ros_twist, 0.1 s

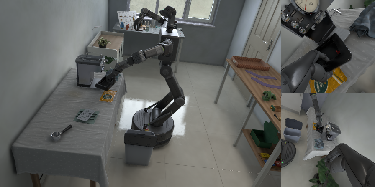R 304 -390 1213, 1 0 -100, 58 82 0, 0, tips 13 42 123, 21 50 125, 3 51 126, -12 51 122, -28 53 110. L 492 247 836, -12 3 -99, -96 24 12, 13, tips 15 -31 124, 24 -61 125, 6 -58 124, -10 -43 56, -22 -42 51. Base. Camera 218 2052 1887, -1 -85 -53, -99 -5 10

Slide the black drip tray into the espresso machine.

right_twist: {linear: {x: 0.000, y: 0.000, z: 0.000}, angular: {x: 0.00, y: 0.00, z: 0.00}}
right_gripper: {position: 0.000}
right_thumb: {thumb_x: 0.000, thumb_y: 0.000, thumb_z: 0.000}
right_index: {index_x: 0.000, index_y: 0.000, index_z: 0.000}
right_middle: {middle_x: 0.000, middle_y: 0.000, middle_z: 0.000}
right_ring: {ring_x: 0.000, ring_y: 0.000, ring_z: 0.000}
right_little: {little_x: 0.000, little_y: 0.000, little_z: 0.000}
left_twist: {linear: {x: -0.044, y: -0.192, z: -0.004}, angular: {x: 0.02, y: 0.02, z: 0.47}}
left_gripper: {position: 0.000}
left_thumb: {thumb_x: 0.000, thumb_y: 0.000, thumb_z: 0.000}
left_index: {index_x: 0.000, index_y: 0.000, index_z: 0.000}
left_middle: {middle_x: 0.000, middle_y: 0.000, middle_z: 0.000}
left_ring: {ring_x: 0.000, ring_y: 0.000, ring_z: 0.000}
left_little: {little_x: 0.000, little_y: 0.000, little_z: 0.000}
cmd_vel: {linear: {x: 0.000, y: 0.000}, angular: {z: 0.00}}
